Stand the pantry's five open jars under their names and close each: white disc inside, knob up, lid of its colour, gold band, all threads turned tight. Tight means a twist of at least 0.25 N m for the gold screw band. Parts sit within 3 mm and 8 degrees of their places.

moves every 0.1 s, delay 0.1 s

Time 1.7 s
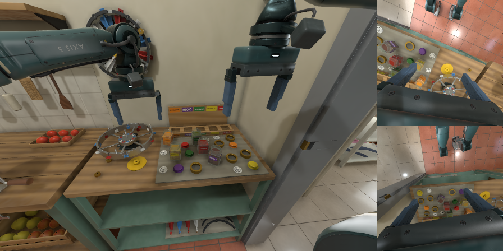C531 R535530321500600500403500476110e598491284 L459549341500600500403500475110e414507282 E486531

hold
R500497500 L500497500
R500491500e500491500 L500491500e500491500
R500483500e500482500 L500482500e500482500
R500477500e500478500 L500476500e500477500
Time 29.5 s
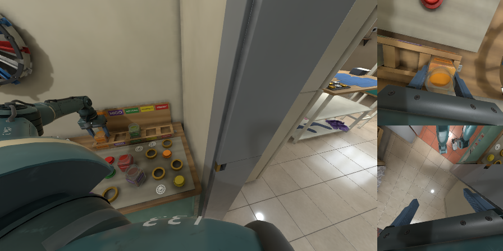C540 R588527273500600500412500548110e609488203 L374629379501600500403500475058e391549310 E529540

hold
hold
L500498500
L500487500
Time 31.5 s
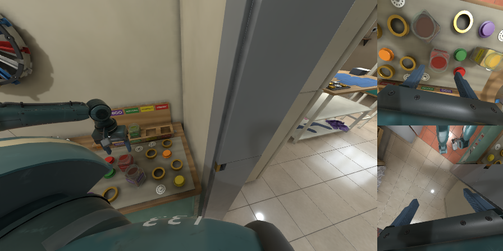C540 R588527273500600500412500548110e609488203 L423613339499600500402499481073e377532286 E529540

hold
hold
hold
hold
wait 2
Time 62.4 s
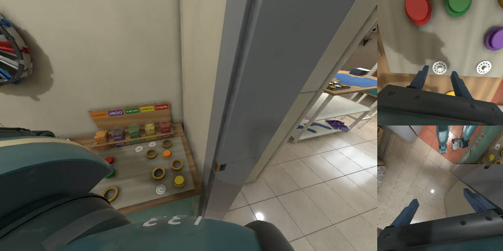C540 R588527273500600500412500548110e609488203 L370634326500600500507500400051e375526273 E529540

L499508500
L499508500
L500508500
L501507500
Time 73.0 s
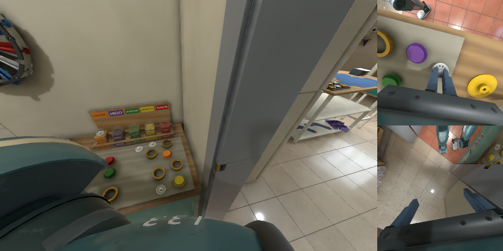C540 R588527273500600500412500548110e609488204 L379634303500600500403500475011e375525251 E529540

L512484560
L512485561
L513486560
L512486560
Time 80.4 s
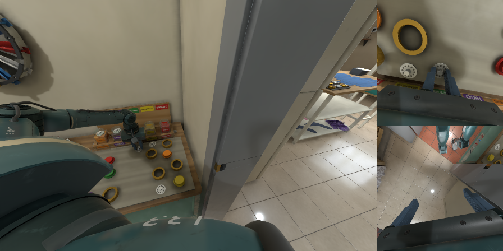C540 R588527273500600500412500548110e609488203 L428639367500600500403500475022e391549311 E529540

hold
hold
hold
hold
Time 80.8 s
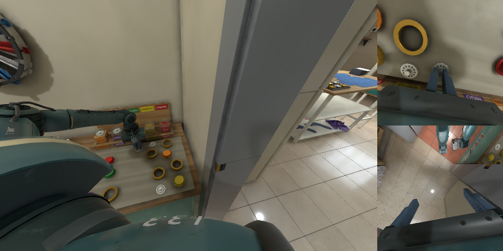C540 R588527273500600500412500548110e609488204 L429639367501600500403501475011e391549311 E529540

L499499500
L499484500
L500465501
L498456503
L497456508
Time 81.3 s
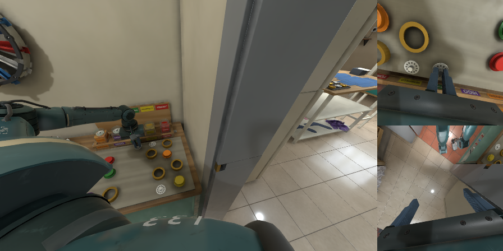C540 R588527273500600500412500548110e609488203 L428632367500600500403500475011e390547309 E529540

L493464517
L489473525
L485482536e513500517
L482490543
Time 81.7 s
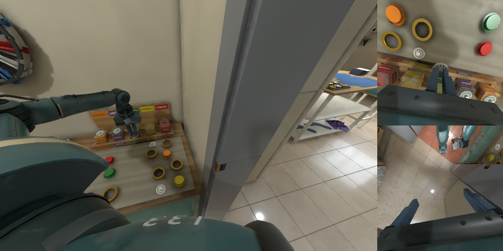C540 R588527273500600500412500548110e609488203 L425616374500600500403500475012e389545309 E529540

L484498538
L488506526
L493505513
L498502504
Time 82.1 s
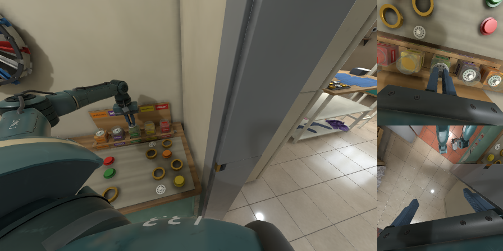C540 R588527273500600500412500548110e609488203 L418614389500600500403500476012e398546318 E529540

hold
hold
hold
hold
hold
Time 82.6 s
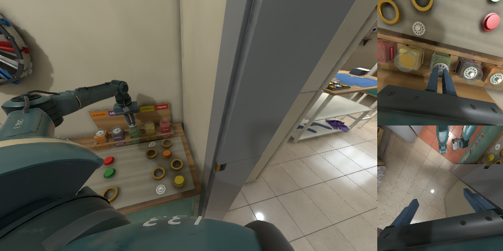C540 R588527273500600500412500548110e609488203 L418615390500600500403500476012e398547319 E529540

L499501500
L499503502
L499505503
L500506502
L500505500
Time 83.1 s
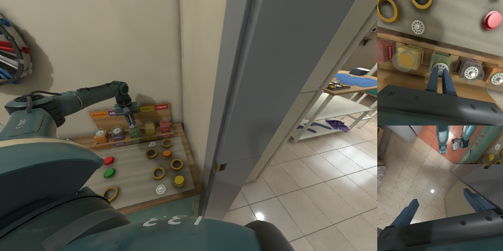C540 R588527273500600500412500548110e609488203 L417616391500600500403500476012e399547319 E529540

L500505500
L500506500
L501506500
L501506500
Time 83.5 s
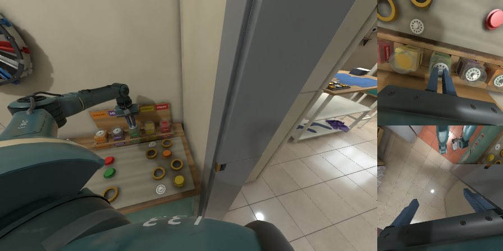C540 R588527273500600500412500548110e609488203 L417619391500600500403500476012e399548319 E529540

L500505500
L500505500
L500505500
L500505500
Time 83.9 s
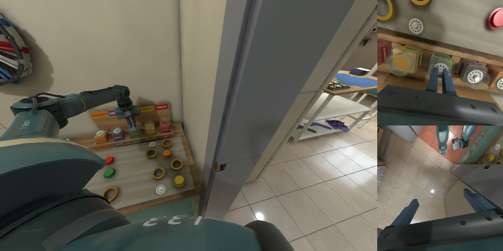C540 R588527273500600500412500548110e609488203 L418621391500600500403500476012e400549320 E529540

L500504500
hold
hold
L500501501500500500500
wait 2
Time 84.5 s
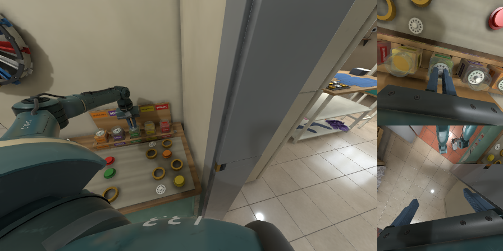C540 R588527273500600500412500548110e609488204 L418622391500600500403500476012e400549320 E529540

hold
hold
L500500500
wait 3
L500500500500500500510
L500500500500500500505
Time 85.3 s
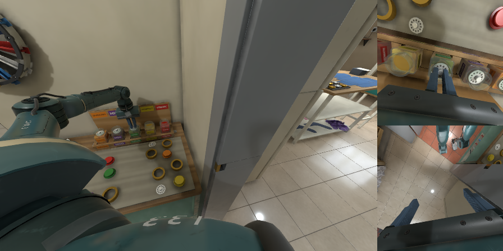C540 R588527273500600500412500548110e609488203 L418622391500600500403500476012e400549320 E529540

hold
hold
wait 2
L500496500
L500482499
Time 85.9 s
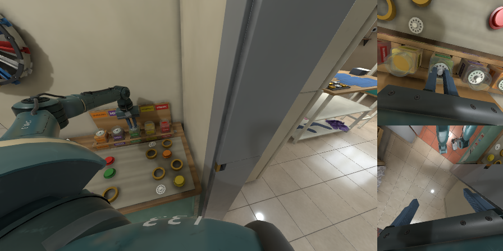C540 R588527273500600500412500548110e609488203 L418622391500600500403500476016e400549320 E529540

L502470498
L506470496
L512478493
L519493490
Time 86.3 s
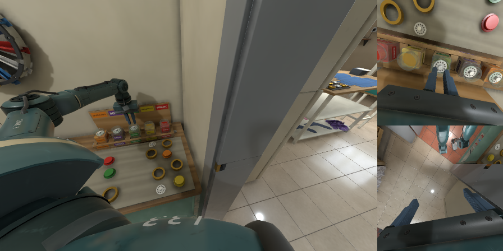C540 R588527273500600500412500548110e609488203 L419611390500600501403500476017e398546318 E529540

L525508486
L532523482
L536534480
L537538479
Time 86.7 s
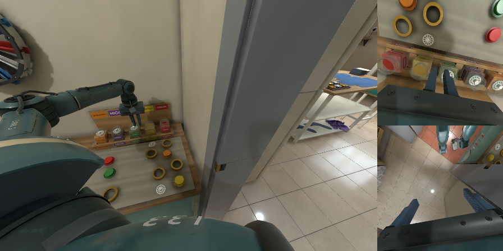C540 R588527273500600500412500548110e609488203 L430614384500600501403500476017e397547317 E529540

L533537481500500500500
L524531486
L515522491e507506505
L506511496e504499504
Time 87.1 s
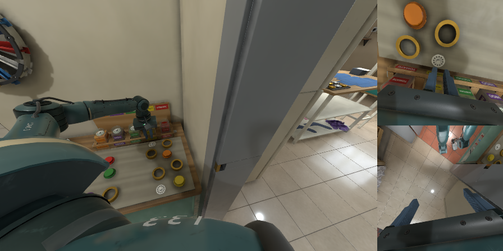C540 R588527273500600500412500548110e609488203 L444629376500600500403500476017e400552319 E529540

Le502499502
hold
hold
hold
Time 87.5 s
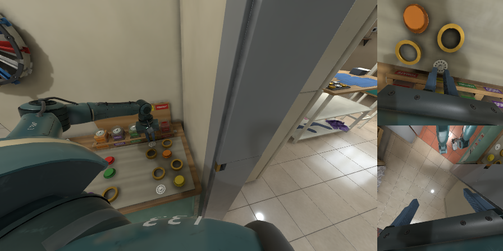C540 R588527273500600500412500548110e609488203 L446632375500600500403500476017e401551320 E529540

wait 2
L500508500500500500506
L499517499
L499518499
L500514500
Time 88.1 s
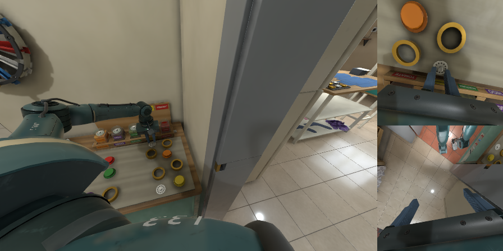C540 R588527273500600500412500548110e609488203 L445634375500600500403500475021e402553320 E529540

L500507500
hold
hold
L500501500499500500478
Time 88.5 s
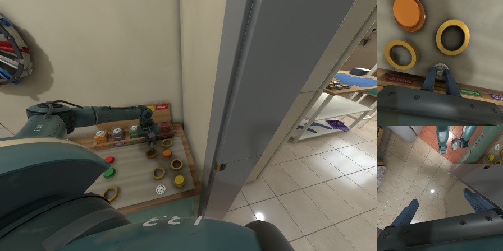C540 R588527273500600500412500548110e609488203 L445639375500600500403500475023e402554321 E529540

hold
hold
hold
L499499500
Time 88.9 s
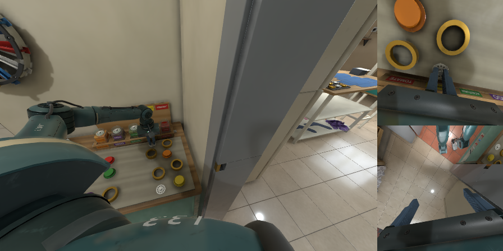C540 R588527273500600500412500548110e609488203 L445639375500600500403500475012e403554321 E529540

L499484500
L500465500
L501454502
L500452505
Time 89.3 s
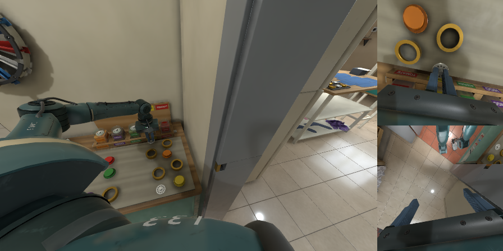C540 R588527273500600500412500548110e609488203 L445629375500600500403500475012e401551320 E529540

L497460512
L495470520
L492483531
L490493538
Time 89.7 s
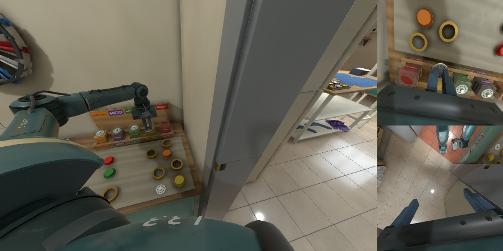C540 R588527273500600500412500548110e609488203 L444613382500600499403500476012e400548320 E529540

L491503535
L493509526
L496507514
L498503504
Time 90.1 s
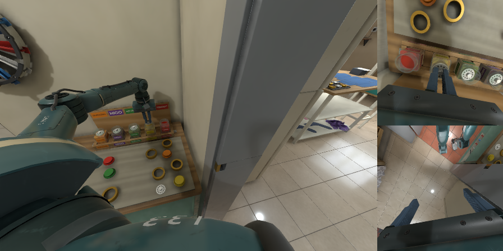C540 R588527273500600500412500548110e609488203 L440614395500600499403500475012e410549327 E529540

hold
hold
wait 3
L500501501
L500504501
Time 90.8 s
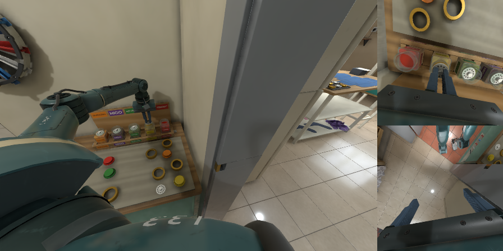C540 R588527273500600500412500548110e609488203 L440614396500600500403500476012e410550327 E529540

L499505501
L499505501
L500506501
L501506500
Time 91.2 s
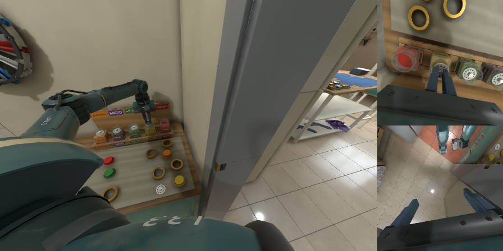C540 R588527273500600500412500548110e609488203 L439616396500600500403500475012e411551327 E529540

L500505500
L500505500
L500506500
L500506500
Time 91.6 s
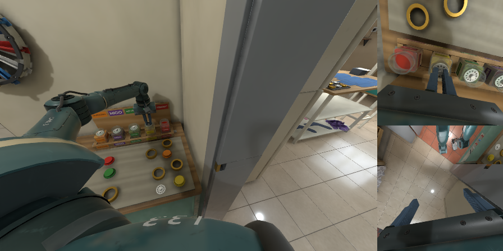C540 R588527273500600500412500548110e609488203 L439619396500600500403500475012e411551328 E529540

L500505500
L500505500
L500505500e502499502
Le501497501
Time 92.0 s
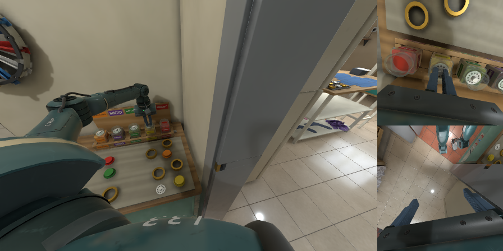C540 R588527273500600500412500548110e609488203 L439621396500600500403500475012e412552328 E529540

hold
hold
L500500500
hold
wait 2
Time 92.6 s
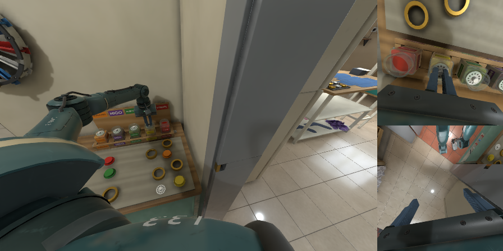C540 R588527273500600500412500548110e609488203 L439622396500600500403500475012e412552328 E529540

L500500500500500500510
L500500500500500500505
hold
L500492500
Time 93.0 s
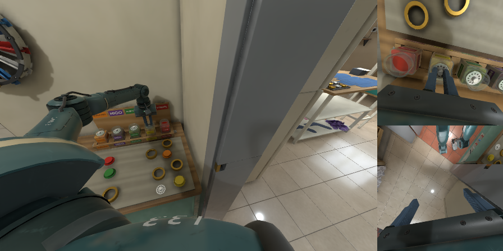C540 R588527273500600500412500548110e609488203 L439622396500600500403500475017e412552328 E529540

L500478500
L502468495
L505465488
L508473478
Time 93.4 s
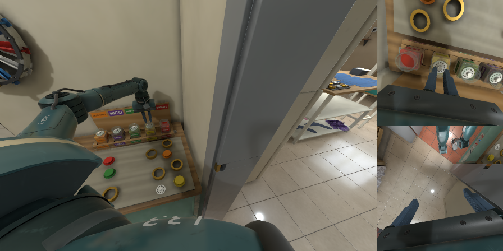C540 R588527273500600500412500548110e609488203 L440612395500600500403500476017e410549327 E529540

L511487466
L515501457
L517511450
L518516447
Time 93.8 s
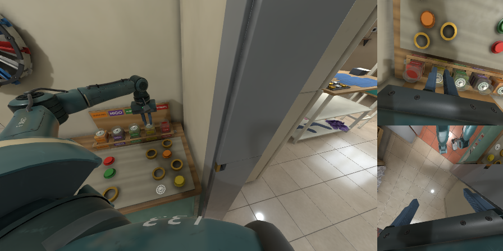C540 R588527273500600500412500548110e609488203 L446607379500600500403500476017e401546321 E529540

L518517447
L519518447
L519518447
L519518447500500500500
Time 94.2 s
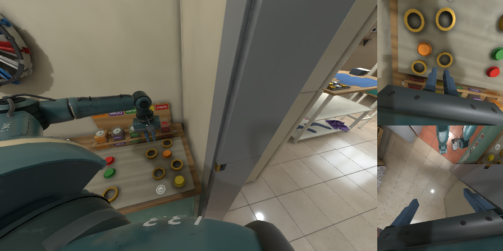C540 R588527273500600500412500548110e609488203 L454615355500600500403500475017e393546314 E529540

L518517447
L518517448
L518517448e505503505
L518517449e508506508
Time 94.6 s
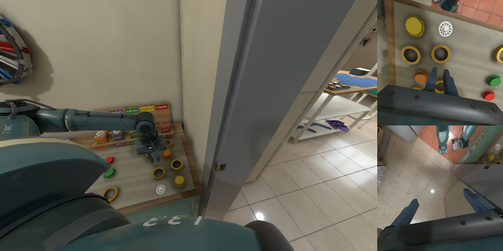C540 R588527273500600500412500548110e609488203 L461622335499600500403500475017e392548312 E529540

L517517452e511513509
L513518461
L509516476
L505510488
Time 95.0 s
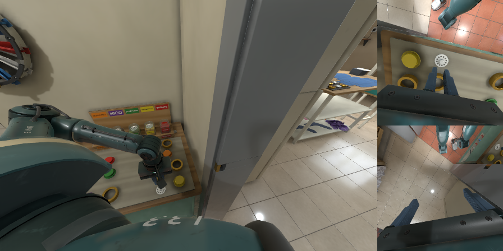C540 R588527273500600500412500548110e609488203 L469630313499600500403499475017e396553316 E529540

L502504496
L500501499
hold
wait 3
L498508500500500500506
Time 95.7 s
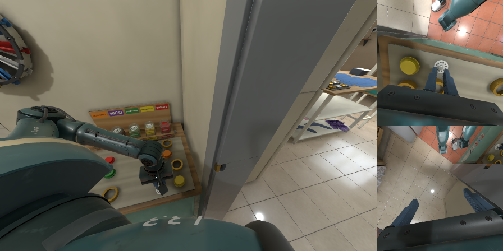C540 R588527273500600500412500548110e609488203 L470632311500600500403500475017e398555317 E529540

L497516499
L498518499
L500515500
L500508501
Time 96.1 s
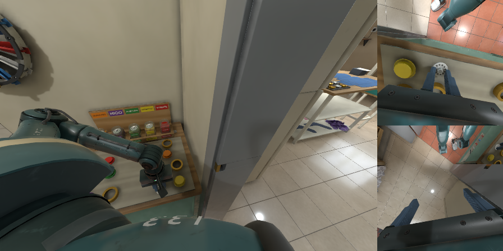C540 R588527273500600500412500548110e609488203 L469637311500600499403500475023e399557317 E529540

L500503500
hold
hold
L500501500500500500478
hold
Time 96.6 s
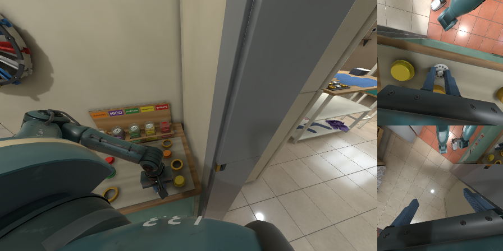C540 R588527273500600500412500548110e609488203 L469640311500600500403500475022e399557317 E529540

hold
hold
hold
hold
L499495502
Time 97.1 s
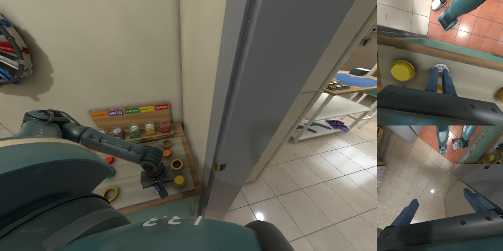C540 R588527273500600500412500548110e609488203 L469639311500600500403500475011e399557317 E529540

L499483506
L499474517
L497472532
L496477544
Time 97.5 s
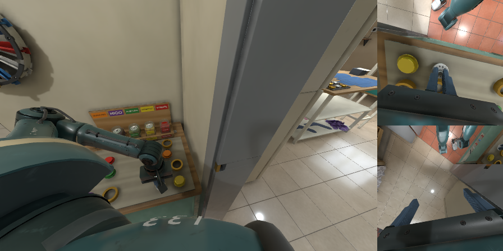C540 R588527273500600500412500548110e609488203 L469635313500600500403500475011e397554316 E529540

L496484552
L496488556
L496488556
L496488556
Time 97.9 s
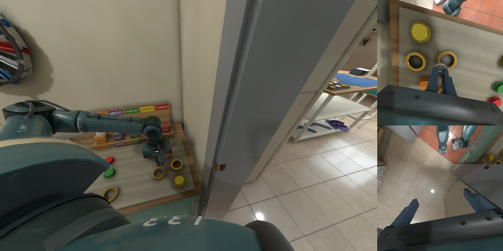C540 R588527273500600500412500548110e609488203 L467625333500600500403500475011e397550316 E529540

L496489557e514496513
L496490556
L496489556
L495489557
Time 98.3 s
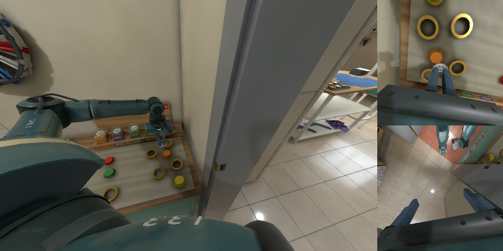C540 R588527273500600500412500548110e609488203 L465620361500600500403500476011e402549322 E529540

L495489556
L496490555
L496492554
L496496546
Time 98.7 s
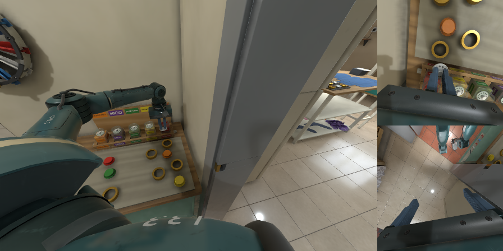C540 R588527273500600500412500548110e609488203 L463615386500600499403500476011e414550329 E529540

L497502531
L498504518
hold
hold
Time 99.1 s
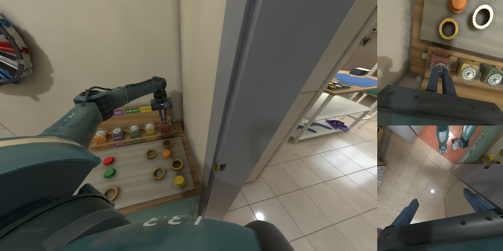C540 R588527273500600500412500548110e609488203 L461614401500600500403500476011e427551334 E529540

hold
hold
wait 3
L500501500
L500503501
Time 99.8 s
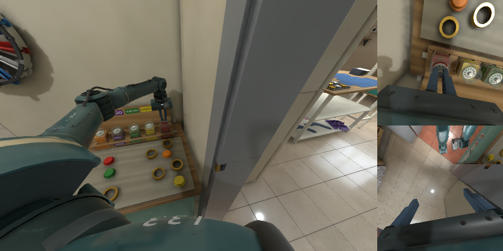C540 R588527273500600500412500548110e609488203 L461615401500600500403500476011e427551335 E529540

L500505501
L500506501
L500506500
L500505500
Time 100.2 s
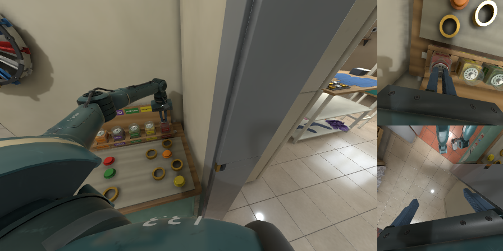C540 R588527273500600500412500548110e609488203 L461617402500600500403500476011e428552335 E529540

L499505500
L500506500
L500506500
L500506500
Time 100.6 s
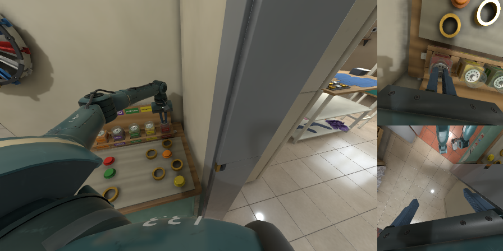C540 R588527273500600500412500548110e609488203 L461619402500600500403500476011e428553335 E529540

L500505500
L500505500
L500505500
hold
